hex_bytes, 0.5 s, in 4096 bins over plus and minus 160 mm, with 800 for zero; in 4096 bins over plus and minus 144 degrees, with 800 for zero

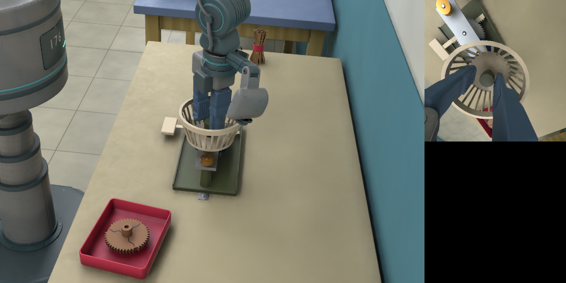R 39 647 906, 0 100 0, 58 0 -82, 38. Camera 771, 3 60 80, 100 -5 0

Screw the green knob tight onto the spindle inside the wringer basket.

7FB7F541F800800800941
